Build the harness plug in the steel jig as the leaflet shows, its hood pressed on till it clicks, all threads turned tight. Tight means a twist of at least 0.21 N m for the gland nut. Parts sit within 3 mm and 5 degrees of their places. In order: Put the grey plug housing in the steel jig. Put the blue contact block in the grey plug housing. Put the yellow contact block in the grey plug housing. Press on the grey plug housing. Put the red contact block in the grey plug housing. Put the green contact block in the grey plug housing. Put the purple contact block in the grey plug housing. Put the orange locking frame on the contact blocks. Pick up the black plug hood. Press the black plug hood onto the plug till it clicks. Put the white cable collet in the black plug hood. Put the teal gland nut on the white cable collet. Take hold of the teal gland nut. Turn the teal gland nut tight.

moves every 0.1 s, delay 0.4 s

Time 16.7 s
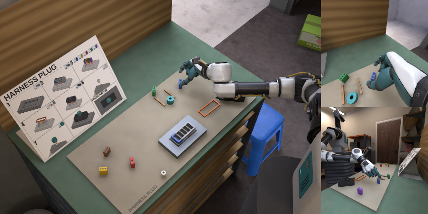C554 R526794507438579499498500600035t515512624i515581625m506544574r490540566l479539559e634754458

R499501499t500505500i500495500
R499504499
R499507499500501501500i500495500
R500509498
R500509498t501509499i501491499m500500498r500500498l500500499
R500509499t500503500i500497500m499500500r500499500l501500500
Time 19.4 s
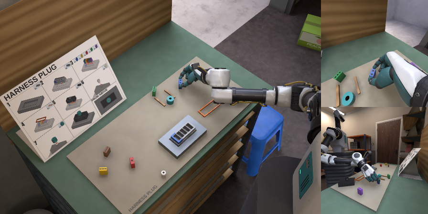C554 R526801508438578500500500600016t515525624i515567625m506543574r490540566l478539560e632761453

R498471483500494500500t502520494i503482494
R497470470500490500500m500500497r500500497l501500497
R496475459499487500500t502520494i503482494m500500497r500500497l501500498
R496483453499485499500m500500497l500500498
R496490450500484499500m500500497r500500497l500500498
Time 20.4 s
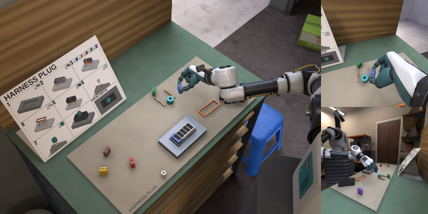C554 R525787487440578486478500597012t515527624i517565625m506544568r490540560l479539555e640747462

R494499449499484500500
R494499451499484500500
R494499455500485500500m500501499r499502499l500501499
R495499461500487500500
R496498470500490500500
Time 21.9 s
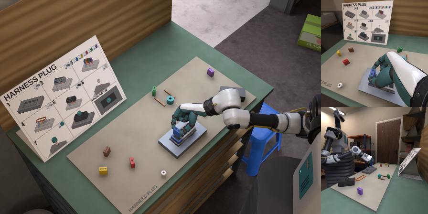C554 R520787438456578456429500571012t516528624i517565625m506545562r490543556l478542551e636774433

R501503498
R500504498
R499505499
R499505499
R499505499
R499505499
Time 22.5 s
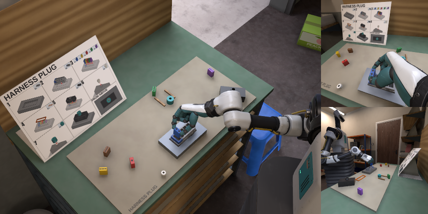C554 R520787438454578457431498572012t516528624i517565625m506545562r490543556l478542551e637775431

R499504499
R500504499
R500505499t503519495
R499505499
R499505499
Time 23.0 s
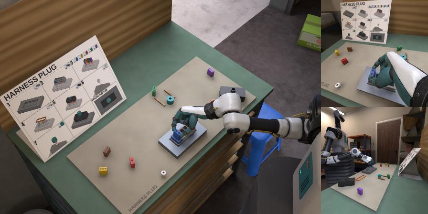C554 R520790438454578458431498572012t516528624i517565625m506545562r490543556l478542551e637776429

R499504499
R500504499
R499504499
R499505499
R499504499
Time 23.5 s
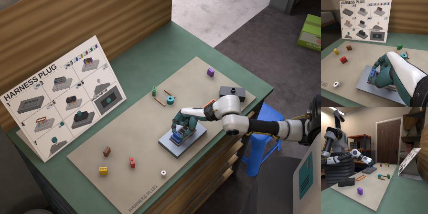C554 R520793438454578458431498572012t516527624i517565625m506545562r490543556l478542551e637776427

hold
hold
hold
R500500499t501510498i500491498
Rt500499500i500499500
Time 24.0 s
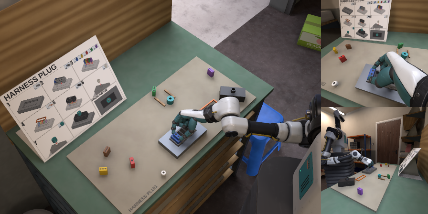C554 R520796438454578458431498572012t516527624i517565625m506545562r490543556l478542551e638777426

Rt500498500i500502500
R500499499t500496500i501504500
R499498499t499492500i500508500m500499503r500499502l500499501
R499495499i499509500m500499507r501497503l501497503
R499487498t499495500i499505500m500498507r500498506l500499504
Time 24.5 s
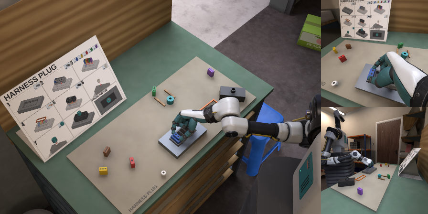C554 R520796438453578458431498572014t517526624i516566626m506545562r490543556l478542551e638777426

R497478497500499500500m500500506r500499504l501499503
R485473493500495500500i499500500m500500505l500501504
R472474488500490500500r500501504l501499504
R460483482499487500500m500500503l501499504
R455493479499485499500r500500502
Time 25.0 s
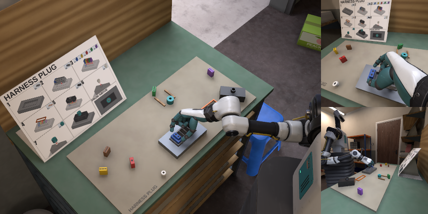C554 R520793437454578458431498572026t515518624i516575625m506543569r490540560l478540554e638777427

R452498478499484499500r500500502l500500501
R453498478500483500500r500499501
R453498478500483500500
R453498478500483500500
R453498478500484500500
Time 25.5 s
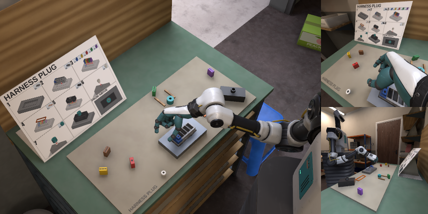C554 R504785430463577448418499557026t515518624i515575625m506543574r490541565l479539559e618780424

R454498478500484500500
R453498477500484500500
R454498477500484500500
R455498478500485500500
R458499480500486500500
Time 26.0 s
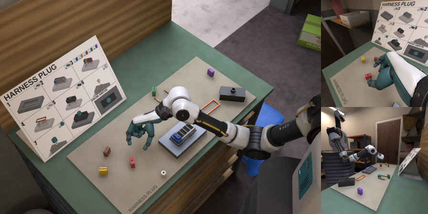C554 R481785419480577440405500531026t515518624i515575625m506543574r490540566l479539559e588777416

R464504483500488500500
R471511486500491501500
R481516490501494501500
R490516494501497500500
R497513498
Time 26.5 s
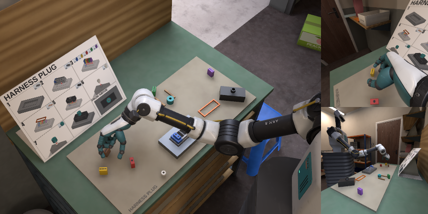C554 R459786409498576436400501504026t515518624i515575625m506543574r490540566l479539559e561761412

R500508499
R500504499
hold
hold
hold
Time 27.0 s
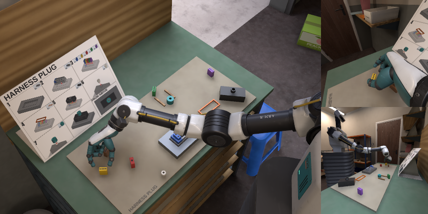C554 R452793406503577436400501496026t515518624i515575625m506543574r490540566l479539559e550747412

hold
hold
R502498499
R503498499
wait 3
R502501499500499500500
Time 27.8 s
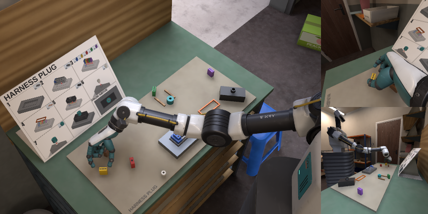C554 R452794406503577436400501496026t515518624i515575625m506543574r490540566l479539559e549747412

R502504499
R502507499500499501500
R501508499
R501509499
R501508499
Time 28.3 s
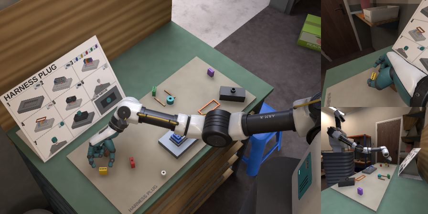C554 R452794406503577436400501496026t515518624i515575625m506543574r490540566l479539559e550748412

R501507499
R501505498
hold
hold
R502498499
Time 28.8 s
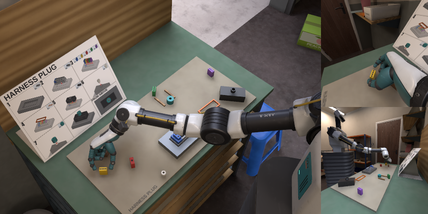C554 R452800406503577436400500495026t515518624i515575625m506543574r490540566l479539559e548745413

hold
hold
Rt500505500i500495500
R501499499
Rt500505500i500494500
R501499499t500504500i500494500
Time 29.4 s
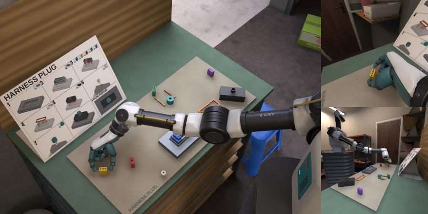C554 R452801406503577436400500495026t515518624i515575625m506543574r490540566l479539559e548744413

Rt500504500i500494500
R502499498t499504500i500494500
Rt499505500i500494500
R502496498t500504499i500495499
R502486499t501511497i502488496m500500498r500500498l500500498
R504476501500501500500t502518494i503482493m500500497r500500497l501500497
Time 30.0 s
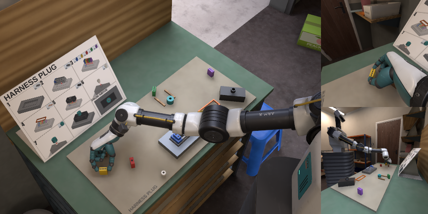C554 R452802406503577436400500495016t516525625i515567626m506543574r490540566l479539559e547743413

R508469506500504500500t502520494i503481493m500500497
R514469511500506500500t502521494i503481494m500500497r500500497l501501497
R518470515500508500500m500500497r500500497
R524474522499511500500m500500497l500500498
R531478529499515500500m500500497r500500497l500500498
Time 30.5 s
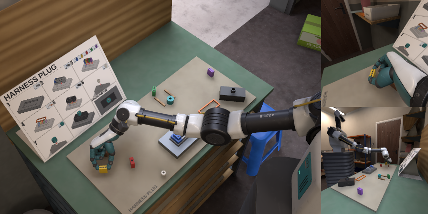C554 R452799406503577436400500495013t515526624i515564625m506543573r490540565l478539558e549747412

R537485534500518500500
R539490535500519500500i503480493m500500497r500501497l500501498
R539495535499519500500
R538497535499519500500m500500497l500501498
R538499535500518500500
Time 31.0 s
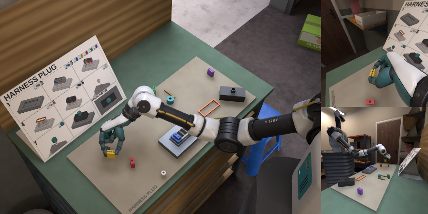C554 R460785414494577436400500510012t515527624i515564625m507543569r490540560l479540555e564763415

R538499535500518500500m500501498r499501499l500501499
R538499535500519500500
R538498535500519500500
R537498535500519500500t503520494m500501499r500502499
R537499534500519500500
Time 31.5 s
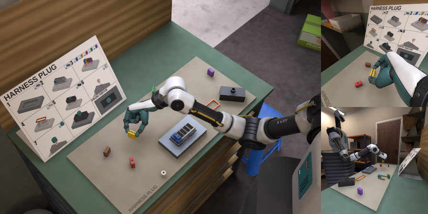C554 R480782434471577443411500545012t515527624i515564625m507543564r490541557l478541551e587774425

R534499531500517500500
R529499527500515500500
R521498520500511500500
R514499513500508500500
R508499507
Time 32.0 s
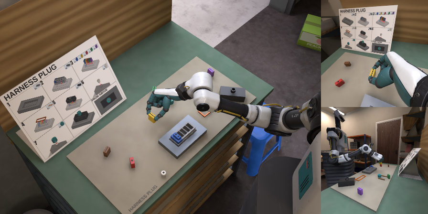C554 R498782453454576455430500571013t516527624i515564625m507545563r490543556l478542551e612773438

R504500503500503499500
R502499501
hold
hold
hold
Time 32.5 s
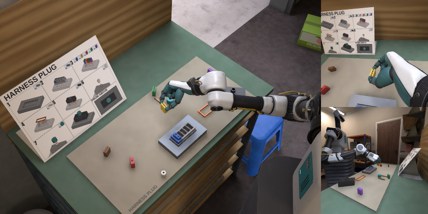C554 R508782462446576464444500583013t516527624i515564625m507545562r490543556l478542551e626767447

hold
hold
R498499499
hold
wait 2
B499499501
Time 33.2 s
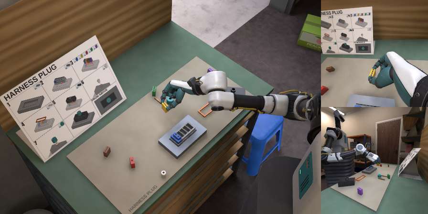C554 R509782463447577464445500583013t516527624i515564625m507545562r490543556l478542551e626766447

B491498508
B477497519
B462495531
B451492540
B445491544
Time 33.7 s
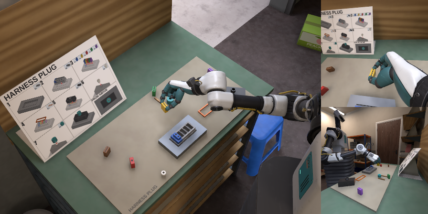C554 R508782463447577464445500583013t516527624i515564625m507545562r490543556l478542551e626767447

R502498500t501520494 B447492543
B454493538
B467495528
B482497516
hold
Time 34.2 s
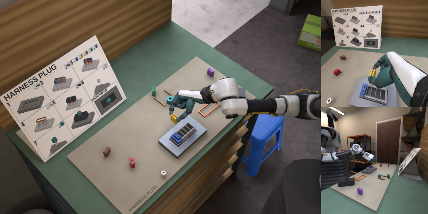C554 R519782448452577458434500575013t516527624i515564625m507545562r490543556l478542551e636766449

hold
hold
hold
hold
hold
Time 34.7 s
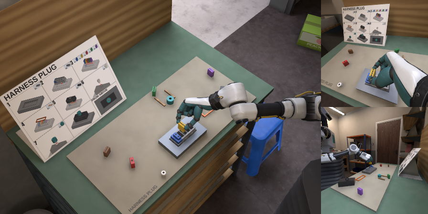C554 R524782441455577454429500570013t515527624i515564625m507545562r490543556l478542551e641768448

hold
hold
R499500499
R499503498
R498507498
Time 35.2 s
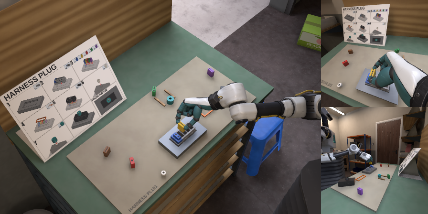C554 R524782441455577454429500570013t515527624i515564625m507545562r490543556l478542551e642767449

R498508498
R499507498
R500505499
R500503499
hold
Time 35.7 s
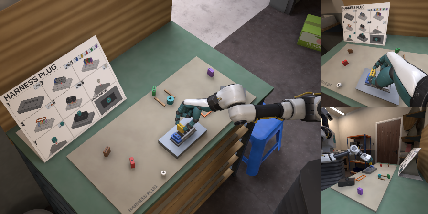C554 R523785441455577454429500570013t515527624i515564625m507545562r490543556l478542551e641768447

hold
hold
R501499499
R502500500
R502501500
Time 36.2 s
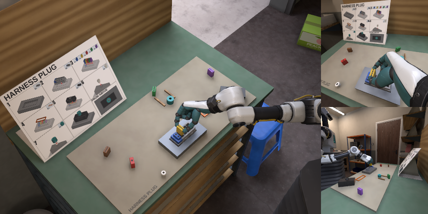C554 R523787440455577454429500570013t515527624i515564625m507545562r490543556l478542551e641770445

R501503500
R500504499
R500505499
R500505499
R500505499
R500505499
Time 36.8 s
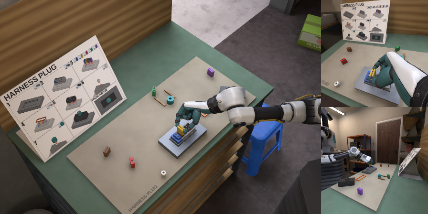C554 R523788441455577454429500570013t515527624i515564625m507545562r490543556l478542551e642769446

R500504499
R500505499
R500505499
R500505499
R500504499
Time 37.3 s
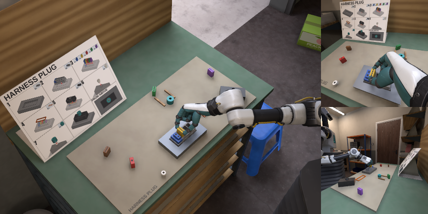C554 R523791441455577454429500570013t515527624i515564625m507545562r490543556l478542551e643771444

R501505499
R501505499
R500503499
R500501499
hold
